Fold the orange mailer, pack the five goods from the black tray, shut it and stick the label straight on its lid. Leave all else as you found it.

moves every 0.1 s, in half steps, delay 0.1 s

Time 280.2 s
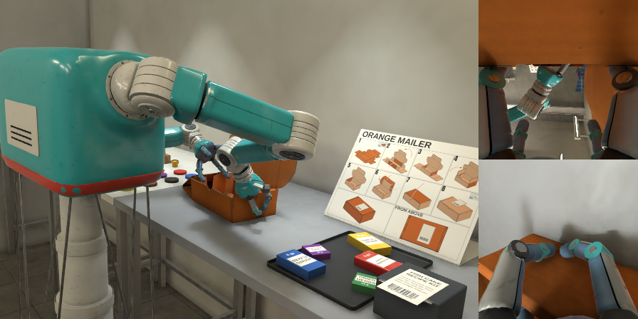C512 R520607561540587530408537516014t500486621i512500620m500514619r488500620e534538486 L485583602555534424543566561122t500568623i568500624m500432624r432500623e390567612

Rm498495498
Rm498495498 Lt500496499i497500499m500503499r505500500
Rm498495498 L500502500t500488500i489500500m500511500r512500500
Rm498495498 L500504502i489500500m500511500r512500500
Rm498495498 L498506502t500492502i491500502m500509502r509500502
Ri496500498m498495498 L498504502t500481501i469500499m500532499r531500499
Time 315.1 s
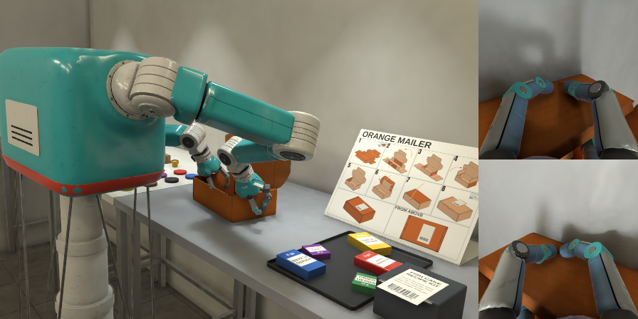C512 R519607561539587530408536516012t500488620i512500620m500513620r489500620e534538485 L486605612541587528511465593031t500518623i517500623m500473623r478500624e395559617

Lt500491495i486500492m500515494r517500492
Lt500494497i490500495m500508497r509500496
Lt500497499i494500498m500502500r504500499
Lt500497499i493500497m500501500r505500498
Lt500498500i494500498m500500501r504500499
Lt500498499m500501500
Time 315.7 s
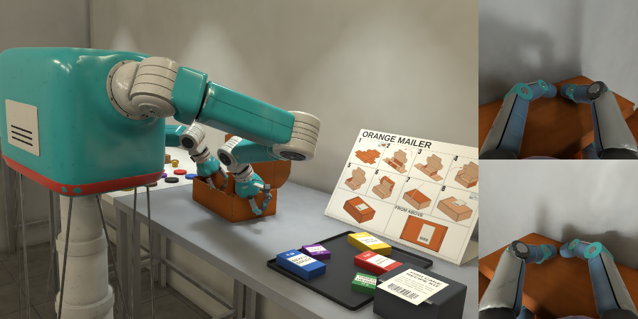C512 R519607561539587530408536516012t500488620i512500620m500513620r489500620e534538485 L486605612541587528511464593016t500513621i512500621m500484620r486500621e394559617

L500498498502500500500
L500502498506500503500m501501499
L500506498m501501499
L500510498502500502500t500497498i493501496m501503498r506501497
L500514498t500496498i492501496m501504498r507501497
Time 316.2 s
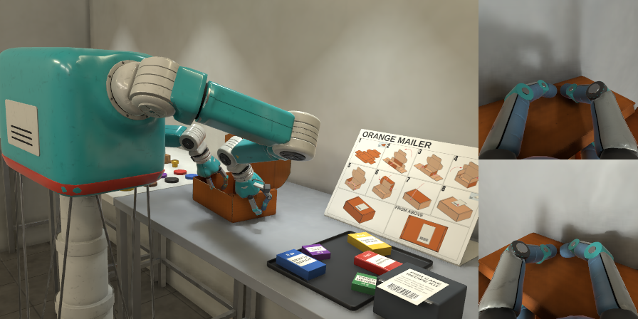C512 R519607561539587531408536516012t500488620i512500620m500513620r489500620e534538485 L486605612540586530512462592015t500513621i512500621m500484619r486500622e395559616

L500516498t500495498i491501495m501505498r509501496
L500520498i492501496m501505498r508501496
L500524498i492501496m501505498r508501496
L498526498502498500500i491500495m500504499r510500495
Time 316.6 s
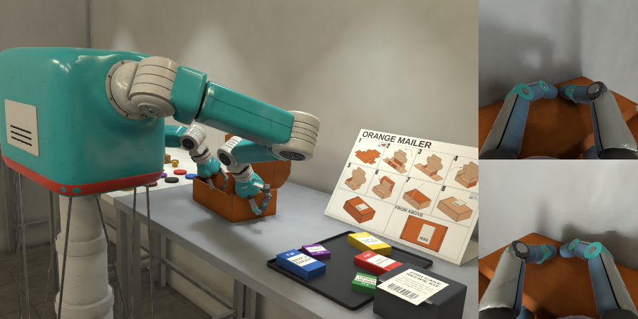C512 R519607561539587531408536516012t500488620i512500620m500513620r489500620e534538485 L486606612540587530512463592014t500512621i511500620m500485619r486500621e395559616

hold
hold
L500526498504498502500t500497498i493500497m500502500r508500496
L500526498506498503500t500498499i494500498m500501501r507500497
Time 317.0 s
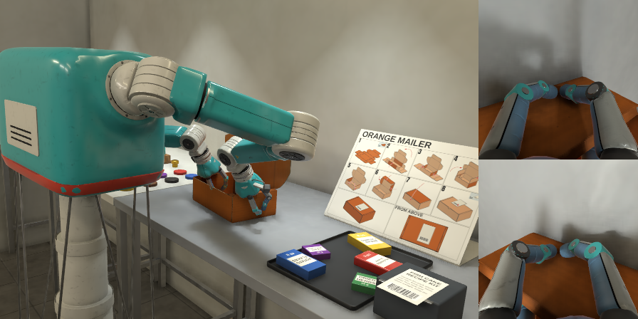C512 R519607561539587530408536516012t500488620i512500620m500513620r489500620e534538485 L486606612540587530513463592014t500512621i511500620m500485619r486500621e395559616

L500526498508496503500i495500498m500500501r506500497
L500526496508496503500t500499500i496500499r506500498
L500526496508496503500m500499500r506500498
L500526496510496503500i497500499r505500498
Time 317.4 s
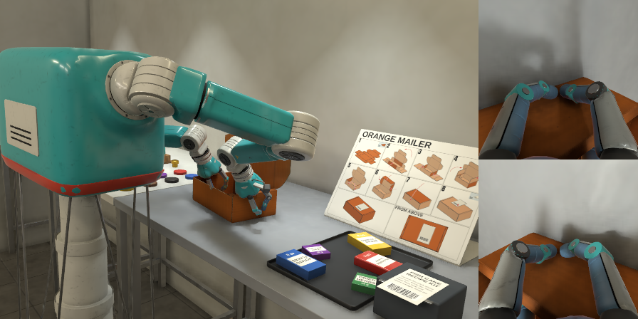C512 R519607561539587530408536516012t500488620i512500620m500513620r489500620e534538485 L486606612538587531515461591015t500512621i510500620m500483620r486500621e396558616

L500526496
Lr505500498
Li498500499
hold
L500524496i496500499m500502500r507500498
L500516496504492498500t500498499i495500498m500503499r508500497
L498506496500490496500
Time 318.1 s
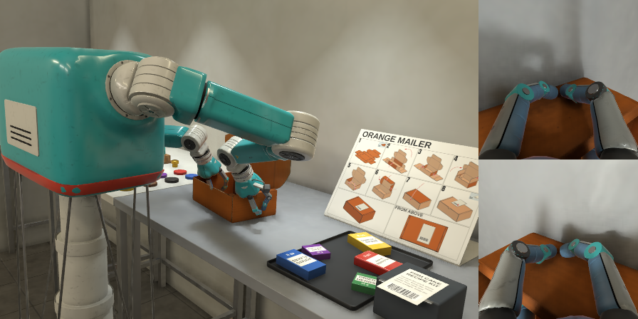C512 R519607561539587530408536516012t500488620i512500620m500513620r489500620e534538485 L485607612537587531516461590017t500512621i510500620m500482620r485500621e397558616

L498498496496488496500m500503499
L498490496496490498500t500497498
L496492496494494505500
L496496496489496515500i494500496
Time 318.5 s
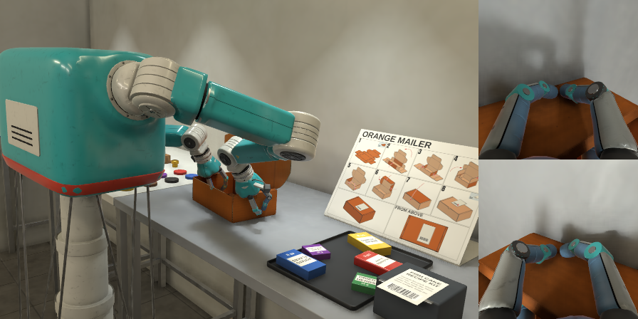C512 R519607561539587530408536516012t500488620i512500620m500513620r489500620e534538485 L485606612537588529512465593016t500512621i510500621m500483620r485500622e396558616

L495500494486498521500t500498499i493500496
L493500493484498523500
L493500493484500523500
L493504493484500521500
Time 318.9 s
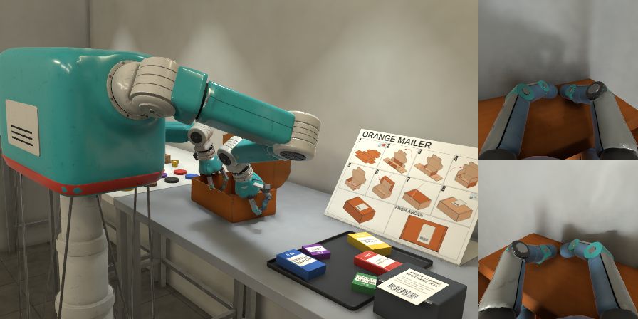C512 R519607561539587531408536515011t500488620i512500620m500513620r489500620e534538485 L484606611525595520514476596015t500512621i511500621m500483620r486500621e400556615

L494508495489500513500
L494512495
L494516495
L494520495
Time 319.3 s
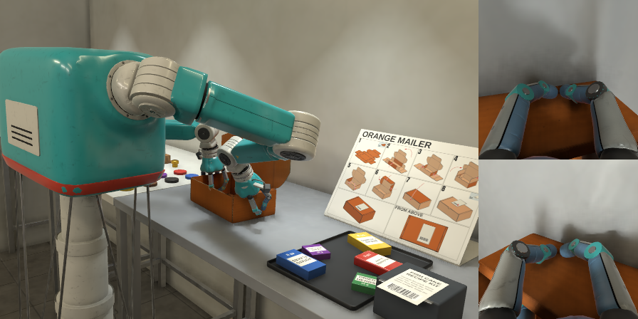C512 R519607561539587531408536514011t500488620i512500620m500513620r489500620e534538485 L483607611516598513516485597015t500512621i510500620m500484620r486500621e404554614

L496522496i494500497m501501500
L496524496m501501500
L496522496m501501500
L496522496m501501500
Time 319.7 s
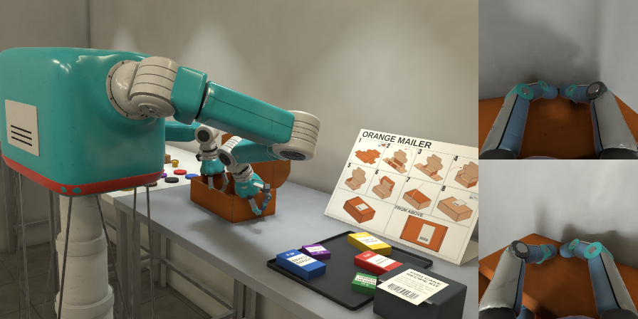C512 R519607561539587531408536514011t500488620i512500620m500513620r489500620e534538485 L483609611516598513516485597015t500512621i510500620m500484620r486500621e404555614

Lm501501500r507501497
hold
hold
L498520498i494501497m501500500r507501497
L498522498i494501497m501500500r507501497
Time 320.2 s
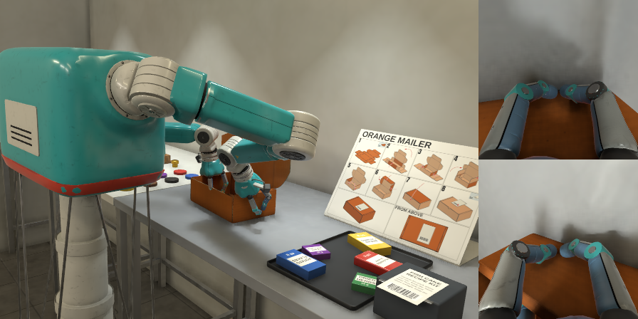C512 R519607561539587531408536514011t500488620i512500620m500513620r489500620e534538485 L483610610516598513516485597014t500512621i511500620m500484619r486500621e403555613

L496524498
L496526498
L496526498
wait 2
L496522498504498498500
